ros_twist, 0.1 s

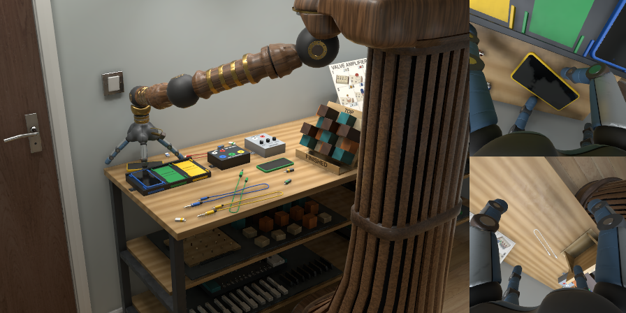R 411 -497 283, 0 0 -100, 0 100 0, 195, tips 0 -110 179, 109 0 179, 0 109 179, -109 0 179. L 786 506 18, 0 0 -100, -90 43 0, 78, tips 0 49 179, 146 0 157, 0 -49 178, -146 0 157. Base. Camera -1158 1356 938, 77 -51 -39, -55 -83 -1

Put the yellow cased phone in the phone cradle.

right_twist: {linear: {x: 0.000, y: 0.000, z: 0.000}, angular: {x: 0.00, y: 0.00, z: 0.00}}
right_gripper: {position: 0.195}
right_thumb: {thumb_x: 0.000, thumb_y: 0.000, thumb_z: 0.000}
right_index: {index_x: 0.000, index_y: 0.000, index_z: 0.000}
right_middle: {middle_x: 0.000, middle_y: 0.000, middle_z: 0.000}
right_ring: {ring_x: 0.000, ring_y: 0.000, ring_z: 0.000}
left_twist: {linear: {x: 0.000, y: 0.000, z: 0.000}, angular: {x: 0.00, y: 0.00, z: 0.00}}
left_gripper: {position: 0.062}
left_thumb: {thumb_x: 0.000, thumb_y: -0.046, thumb_z: 0.000}
left_index: {index_x: 0.000, index_y: 0.000, index_z: 0.000}
left_middle: {middle_x: 0.000, middle_y: 0.045, middle_z: -0.001}
left_ring: {ring_x: 0.000, ring_y: 0.000, ring_z: 0.000}
cmd_vel: {linear: {x: 0.000, y: 0.000}, angular: {z: 0.00}}
